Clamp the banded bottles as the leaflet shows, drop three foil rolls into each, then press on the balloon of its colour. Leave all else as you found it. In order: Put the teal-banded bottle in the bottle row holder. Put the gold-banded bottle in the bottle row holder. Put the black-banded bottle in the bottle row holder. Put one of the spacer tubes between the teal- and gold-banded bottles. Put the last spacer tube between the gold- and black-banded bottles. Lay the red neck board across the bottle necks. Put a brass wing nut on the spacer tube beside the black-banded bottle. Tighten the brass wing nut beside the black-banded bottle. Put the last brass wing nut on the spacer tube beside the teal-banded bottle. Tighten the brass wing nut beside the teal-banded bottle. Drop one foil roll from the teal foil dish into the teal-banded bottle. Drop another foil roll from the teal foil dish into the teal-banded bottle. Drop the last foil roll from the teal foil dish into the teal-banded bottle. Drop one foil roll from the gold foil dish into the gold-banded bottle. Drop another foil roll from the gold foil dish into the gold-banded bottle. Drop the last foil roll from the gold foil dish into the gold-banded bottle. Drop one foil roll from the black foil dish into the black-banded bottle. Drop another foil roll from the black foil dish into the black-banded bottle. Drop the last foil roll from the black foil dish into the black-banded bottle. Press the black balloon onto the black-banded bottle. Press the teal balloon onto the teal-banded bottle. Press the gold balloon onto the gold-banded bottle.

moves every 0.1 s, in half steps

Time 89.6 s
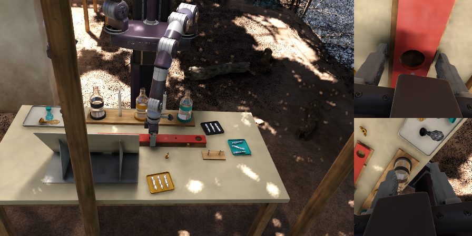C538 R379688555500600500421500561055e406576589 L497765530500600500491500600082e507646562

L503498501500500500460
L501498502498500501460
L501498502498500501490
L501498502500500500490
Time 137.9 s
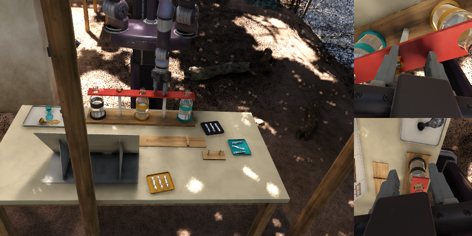C538 R380687555500600500458500591050e404572586 L501718575501600500408500540046e504591581

L478498515498472501500
L488498528500472500500
L496498537501472502500e495498524
Re501502502 L505498541501470502500e496498516
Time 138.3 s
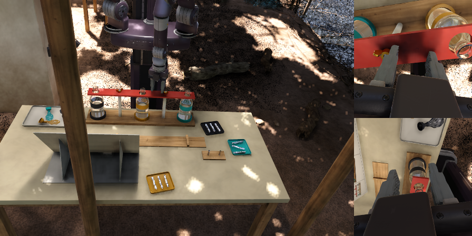C538 R380687555500600500458500591050e404572586 L498718579501600500402501520046e500591584

L514498540501470502500
L521498529500470500500
L527500519500474500500
L519500510500484500500
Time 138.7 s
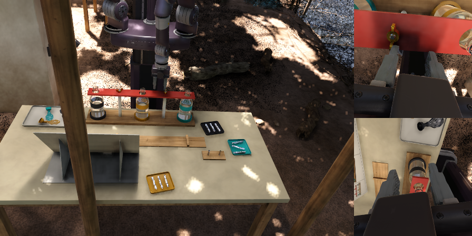C538 R380687555500600500458500591050e404572586 L501718585500600499400500499045e502591586

hold
hold
hold
L515500494500488500500
